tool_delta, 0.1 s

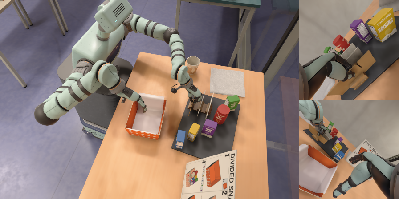R -80 757 501, 0 100 0, 92 0 -39, 81, tips 13 -10 103, 18 89 104, 3 90 105. L 213 958 655, 0 100 0, -93 0 37, 0, tips 13 -34 104, 18 -47 105, 3 -47 105. Base. Camera 1023, -2 82 57, 100 2 0

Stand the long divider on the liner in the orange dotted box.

R500500500500500500500 L500500487t500496499i500503499m500502500
